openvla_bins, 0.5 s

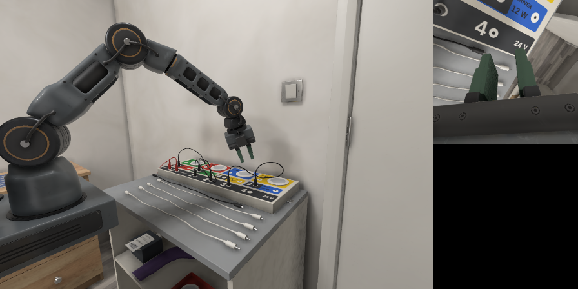R 107 42 731, 34 89 31, 94 -32 -11, 26. Base. Camera 1140, -3 -98 -18

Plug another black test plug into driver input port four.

117 131 114 73 85 108 70 128 128 128
